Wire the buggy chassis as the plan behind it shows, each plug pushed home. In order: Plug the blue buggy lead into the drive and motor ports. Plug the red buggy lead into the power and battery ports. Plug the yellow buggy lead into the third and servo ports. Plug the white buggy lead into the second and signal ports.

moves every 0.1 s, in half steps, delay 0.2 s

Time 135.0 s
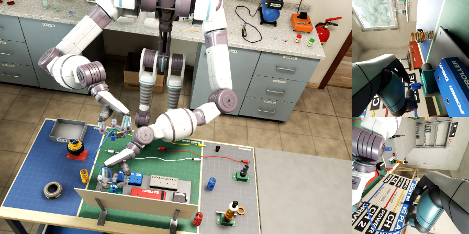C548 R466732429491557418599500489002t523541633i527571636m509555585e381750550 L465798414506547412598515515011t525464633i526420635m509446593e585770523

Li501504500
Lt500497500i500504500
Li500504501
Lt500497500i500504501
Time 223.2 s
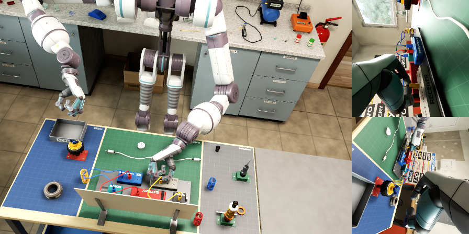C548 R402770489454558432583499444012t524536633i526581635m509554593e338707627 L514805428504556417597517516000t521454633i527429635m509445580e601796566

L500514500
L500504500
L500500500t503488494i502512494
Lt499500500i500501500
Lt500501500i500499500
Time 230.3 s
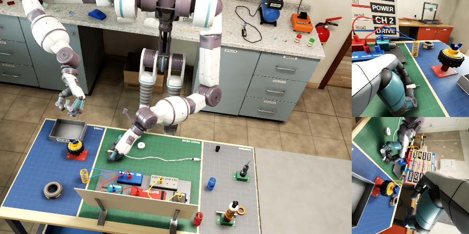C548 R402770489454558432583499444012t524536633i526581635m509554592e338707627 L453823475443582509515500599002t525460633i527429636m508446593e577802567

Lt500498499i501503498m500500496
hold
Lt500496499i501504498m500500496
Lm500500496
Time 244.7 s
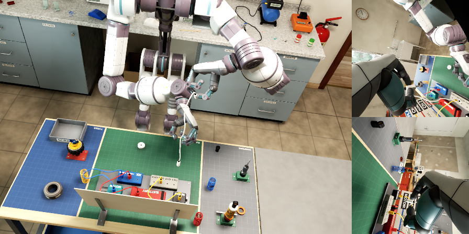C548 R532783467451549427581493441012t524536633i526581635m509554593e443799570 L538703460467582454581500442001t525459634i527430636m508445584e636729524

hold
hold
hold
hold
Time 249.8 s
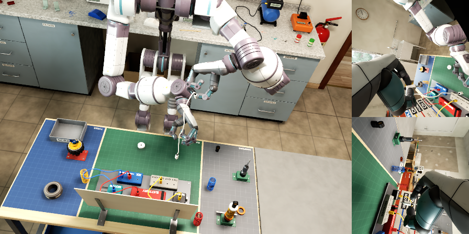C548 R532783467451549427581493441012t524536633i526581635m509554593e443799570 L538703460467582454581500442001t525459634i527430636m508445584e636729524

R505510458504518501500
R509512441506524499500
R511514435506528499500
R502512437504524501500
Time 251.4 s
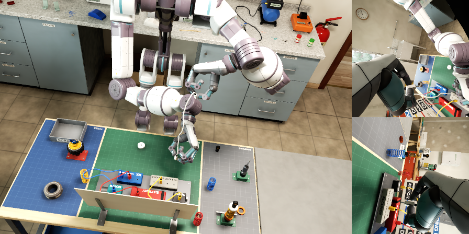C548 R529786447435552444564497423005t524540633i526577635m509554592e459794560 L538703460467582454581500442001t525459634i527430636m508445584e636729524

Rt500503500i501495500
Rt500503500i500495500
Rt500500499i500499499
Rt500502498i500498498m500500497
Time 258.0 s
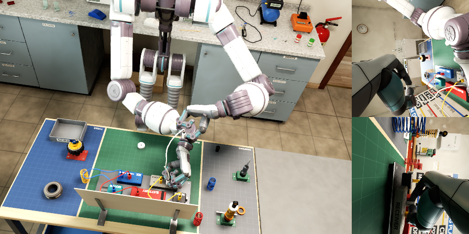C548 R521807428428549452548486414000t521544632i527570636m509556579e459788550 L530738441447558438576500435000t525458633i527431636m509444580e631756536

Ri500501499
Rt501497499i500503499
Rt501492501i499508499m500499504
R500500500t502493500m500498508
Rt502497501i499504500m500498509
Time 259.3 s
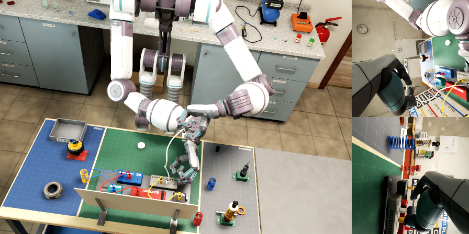C548 R531800434427548451549486414009t524537633i526579635m509554592e460782543 L530738441447558438576500435000t525458633i527431636m509444580e631756536

R407466555506478501500e368508529 L464540496
R396474550506478501500e359500535 L449566488502502502500
R399476549506478501500e358490539 L438582484502504502500
R399474549506478501500 L434588485501504504500
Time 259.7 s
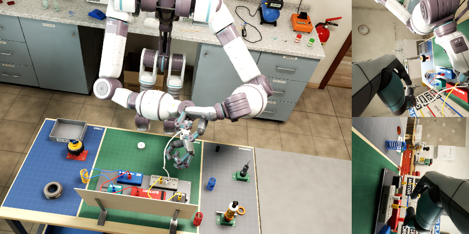C548 R519790446436550441562489423012t524536633i526581635m509554593e431782547 L526743440445557439575501434000t525458633i527431636m509444580e627760536

R398476551505478503500 L431590486501504504500
R396474552506476501500 L431588486501504504500i501506497
R396472552506476501500e358446556 L432584484t501495498i501507496m500500499
R396472550506478501500e359432560 L431588486502502502500t501494498
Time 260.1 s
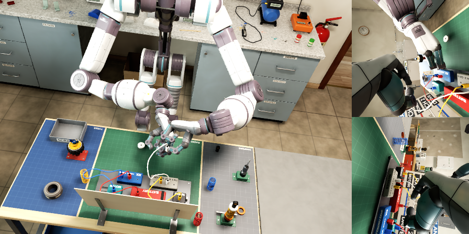C548 R501786455445551434573492432012t524536633i526581635m509554593e410779554 L514759437442557442573504432000t525458633i527431636m509444580e618766535

R399474549506478501500e364424567 L433590487501504504500t501493498i501508496
R399474549506476501500e366414576 L434590485501504504500t502492497i502508495
R396476550508476502500e370402583 L436590485502502502500i502509495
R396472550506476501500e377388589 L447582490502502502500
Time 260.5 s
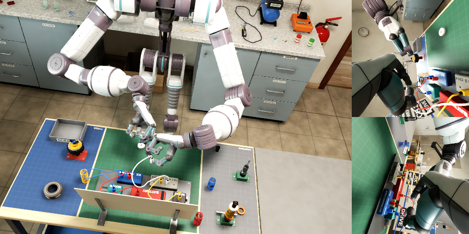C548 R479779467457553427585495447012t524536633i526581635m509554593e374761571 L497780434438555444570507429000t525458633i527431636m509444579e603775535

R396472550506476501500 L463576493
R398474551506476501500 L482568498
R401472547506476499500 L494552499i501508495
R415476540506480499500 L502528500500500500500
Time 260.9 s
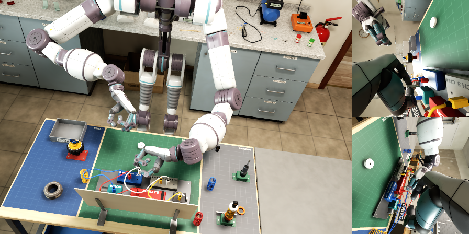C548 R461775476468555423592498461012t524536633i526581635m509554593e356744585 L487795432436554446569509428000t525458633i528431636m509444579e595779535

R433482532504484499500 Lt501494498i501506496
R463490516 Lt501496499i501504498
R485498505
hold
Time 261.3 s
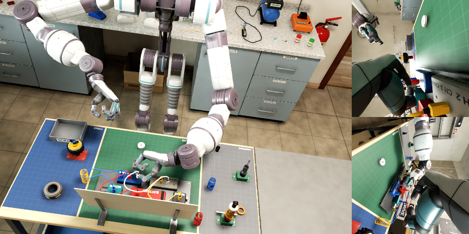C548 R443770485480557420597499475012t524536633i526581635m509554593e341718605 L487802432436554446569509428000t525458633i527431636m509444579e593780536

Lm500500501
hold
L497504503499500496500
L495510503497500493500
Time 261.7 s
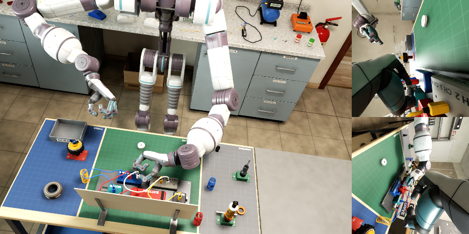C548 R442770485480558421597499476012t524536633i526581635m509554593e341718606 L487802432436554446569509428000t525458633i527431636m509444579e593780536

L495510503
L500508502500500498500
L500508500
L500508498
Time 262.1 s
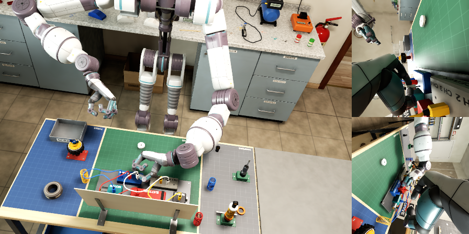C548 R442770485480558421597499476012t524536633i526581635m509554593e341718606 L486803433438556445569506428000t525458633i527431636m509444580e593780536

L500512500
R500500500 L500514500
L500512500i501505497
Lt501495498i501506497m500500499
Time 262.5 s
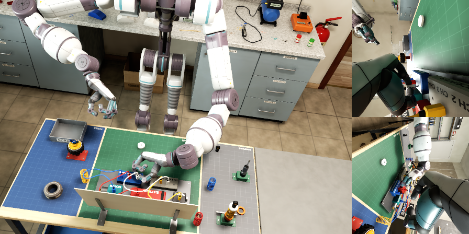C548 R442770485480558421597499476012t524536633i526581635m509554593e341718606 L486805433438556445569506428000t525458633i527431636m509444580e592781536

Lt501494498i501507497
Lt501493497i501507496
Lt502490496i502510494
Lt503483492i504517490m500500502
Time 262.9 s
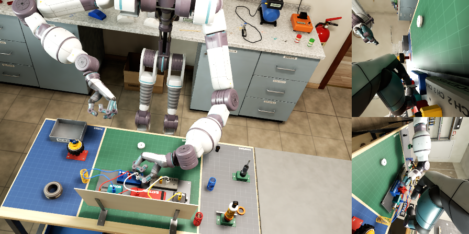C548 R442770485480558421597499476012t524536633i526581635m509554593e341718606 L486806433438556445569506428000t525458633i527431636m509444579e592781536

Lt504476487i505523484m500500501
hold
Lt504475487i505524484m500500499
hold
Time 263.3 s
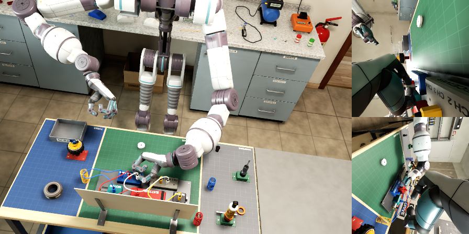C548 R442770485480558421597499476012t524536633i526581635m509554593e341718606 L486806433438556445569506428000t525458633i527431636m509444580e592781536

Lt504476487
hold
L500504498
L500508498
L500514498
L500518498
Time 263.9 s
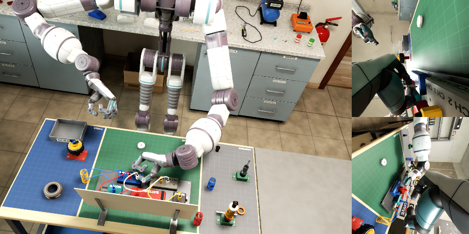C548 R442770485480558421597499476012t524536633i526581635m509554593e341718606 L486806433438556445569506428000t525457633i528430636m509444579e592781536

L500520498
L500522498
L500520498
hold
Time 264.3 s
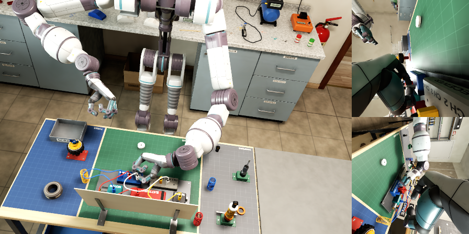C548 R442770485480558421597499476012t524536633i526581635m509554593e341718606 L486808433438556445569506428000t524457633i528430636m509444579e592781537

Lt504476486m500500499
hold
hold
L498508498
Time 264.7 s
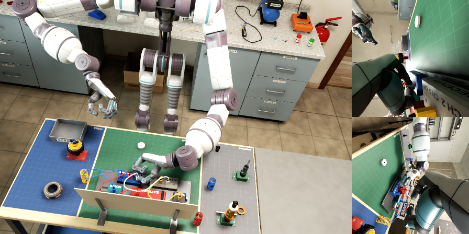C548 R442770485480558421597499476012t524536633i526581635m509554593e341718606 L486808433438556445569507428000t523457633i528430636m509444579e592781537

L500500498t504482491i504519488
Lt501494497i501507496
Lt500501500i501500500
Li500499500
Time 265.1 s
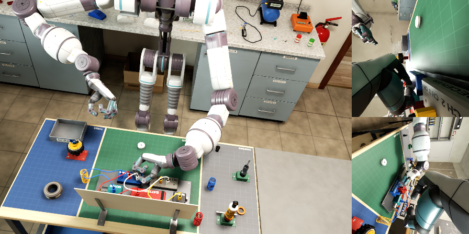C548 R442770485480558421597499476012t524536633i526581635m509554593e341718606 L487808433438556446569507428000t523457633i527430637m509444578e592781537

L498500500t500501500i500499500
Lt500501500i500499500
Lt500503500i500497500
L500502500t500507500i499491499m500501504
Lt501507500i499493499m500500507
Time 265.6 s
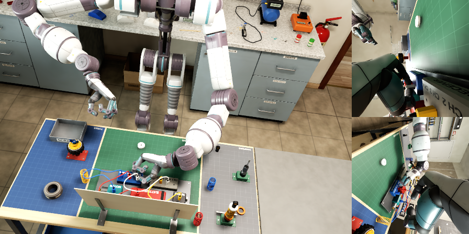C548 R442770485480558421597499476012t524536633i526581635m509554593e341718606 L486808433438556445569506428002t523459633i527428637m509444578e592781537

Lt501503500i499496499m500499508
L503500503t501499500m500500508e508496500
L515494514t501497501i500501500m500501506
L529484527m500501505
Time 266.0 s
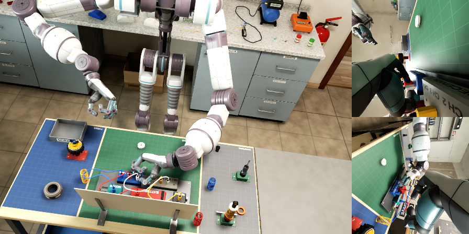C548 R442770485480558421597499476012t524536633i526581635m509554593e341718606 L486808433438556445569506428012t524465633i526421636m509445585e592781537

L542468542
L548450550500500500500t500502500i500498500
L551436555500498500500
L548432560500494498500
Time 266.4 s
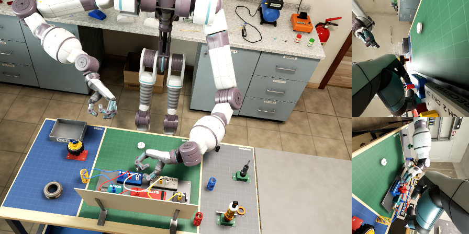C548 R442770485481558421597499476012t524536633i526581635m509554593e341718606 L492804438438556445569506428008t525462634i526421636m509446592e599782541

L541428565498490498500
L533426569497486497500
L531428573498482498500
L529430570499482496500
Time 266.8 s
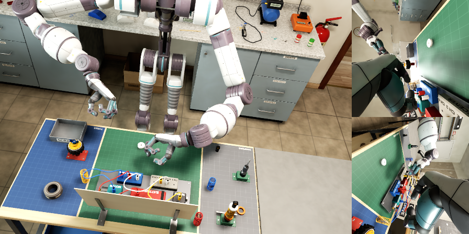C548 R442770485481558421597499476012t524536633i526581635m509554593e341718606 L502790450442557442573504432012t524465634i526419636m509446592e615780549

L523440561499486496500
L516454545498490498500
L509476525498494500500
hold
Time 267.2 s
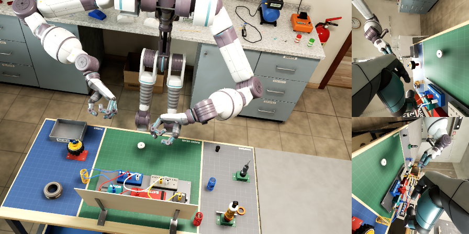C548 R442770485481557421597499476012t524536633i526581635m509554593e341718606 L509774465453558433582500442012t524465634i526419636m509446592e629776558

hold
hold
hold
hold
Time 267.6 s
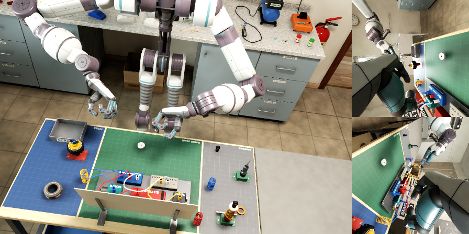C548 R442770485480558421597499476012t524536633i526581635m509554593e341718606 L510772467454557432583500444012t524465634i526419636m509446592e630776559

hold
L500502500
hold
hold
hold
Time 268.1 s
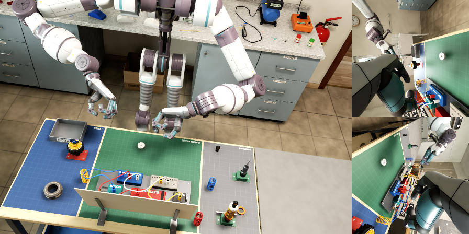C548 R442770485480558421597499476012t524536633i526581635m509554593e341718606 L510773467454557432583500444012t524465634i526419636m509446592e630776559

hold
hold
hold
hold
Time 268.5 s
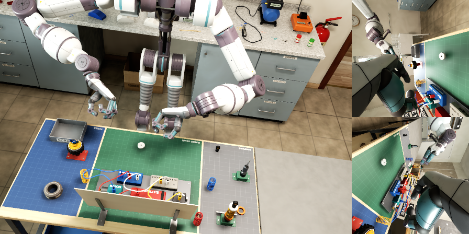C548 R442770485480558421597499476012t524536633i526581635m509554593e341718606 L510773467454557432583500444012t524465634i526419636m509446592e630776559

hold
hold
hold
hold
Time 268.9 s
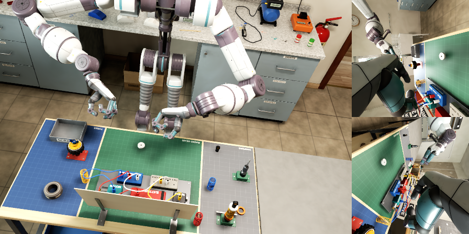C548 R442770485480558421597499476012t524536633i526581635m509554593e341718606 L510773467454557432583500444012t524465634i526419636m509446592e630776559

done
